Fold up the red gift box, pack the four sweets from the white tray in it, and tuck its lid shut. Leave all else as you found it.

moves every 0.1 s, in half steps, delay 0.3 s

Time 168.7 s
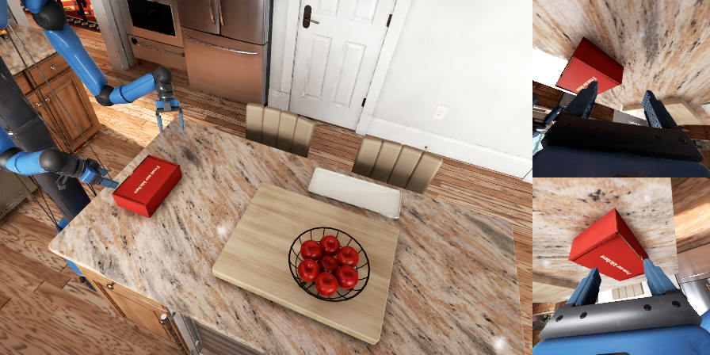C549 R359749451544582536435501576080e268734463 L406746525514582445597500524080e326731565

R499496492
hold
hold
hold
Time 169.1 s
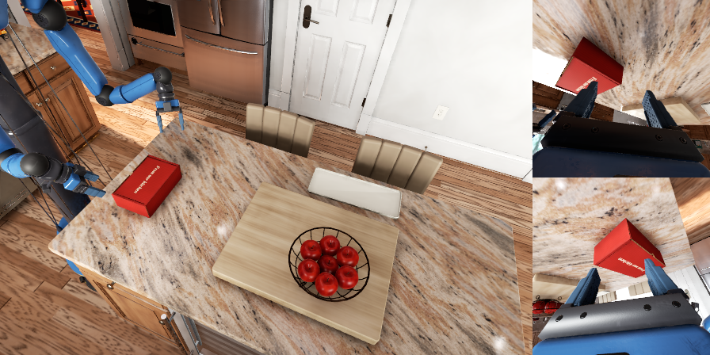C549 R356746443548582533444500583080e268734462 L406746525514582445597500524080e326731565

hold
R498500500
hold
hold
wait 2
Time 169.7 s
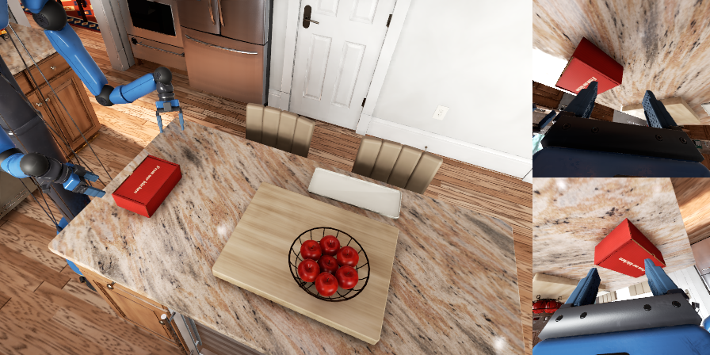C549 R356746443548582532444500583080e268734462 L406746525514582445597500524080e326731565

hold
hold
hold
hold
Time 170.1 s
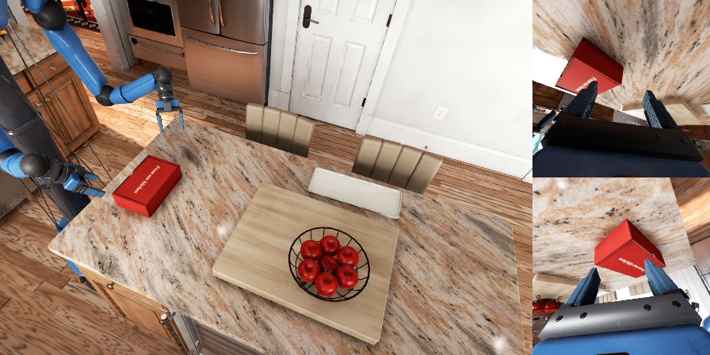C549 R356746443548582532444500583080e268734462 L406746525514582445597500524080e326731565

hold
hold
hold
hold
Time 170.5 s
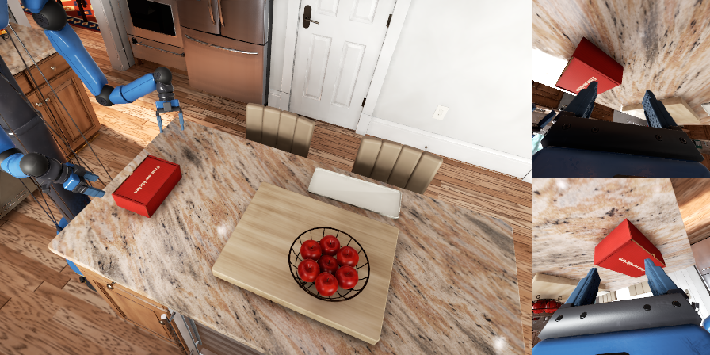C549 R356746443548582532444500583080e268734462 L406746525514582445597500524080e326731565

done
